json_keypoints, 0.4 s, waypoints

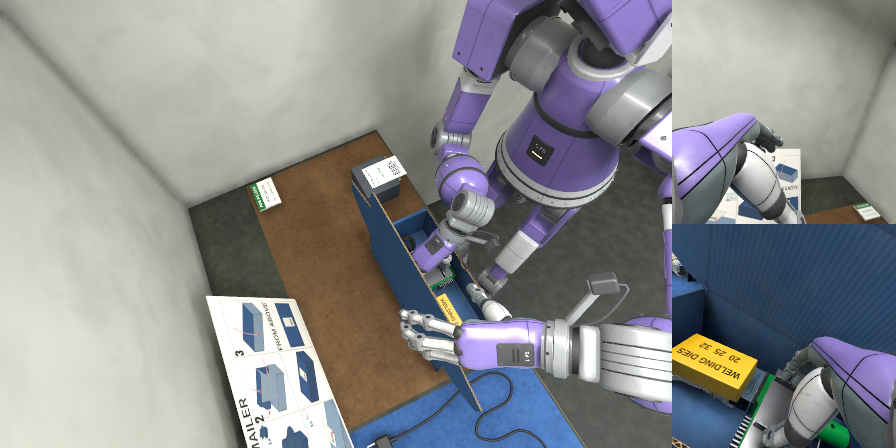R 352 22 98, 2 13 -99, 98 -18 -1, 60, tips 15 9 125, 21 84 125, 4 84 125, -12 84 122. L 496 131 475, -2 -77 -64, -95 21 -22, 96, tips 15 12 123, 21 -106 124, 4 -106 125, -13 -107 122. Base. Camera 655 186 1020, -20 -42 -89, -80 60 -10
{"right": {"points": [349.8, 6.5, 217.1, 312.7, 29.7, 98.4, 391.4, 15.0, 98.0], "thumb": [15.3, 8.9, 124.6], "index": [21.2, 84.0, 125.3], "middle": [4.4, 83.9, 125.1], "ring": [-12.1, 83.5, 121.5]}, "left": {"points": [498.3, 223.0, 552.3, 440.5, 143.4, 462.3, 550.9, 118.9, 488.0], "thumb": [15.0, 12.0, 123.1], "index": [21.1, -105.6, 124.2], "middle": [4.0, -106.2, 125.3], "ring": [-12.6, -106.9, 121.5]}, "base": [0.0, 0.0, 0.000]}

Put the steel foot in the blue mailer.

{"right": {"points": [349.1, 6.2, 201.4, 319.4, 28.2, 82.7, 383.5, 16.2, 82.4], "thumb": [15.8, 41.9, 118.6], "index": [20.6, 65.5, 122.7], "middle": [3.9, 73.3, 123.0], "ring": [-12.2, 78.5, 121.0]}, "left": {"points": [498.2, 223.1, 552.4, 440.5, 143.5, 462.4, 550.9, 118.9, 488.1]}, "base": [-0.1, 0.3, 0.000]}
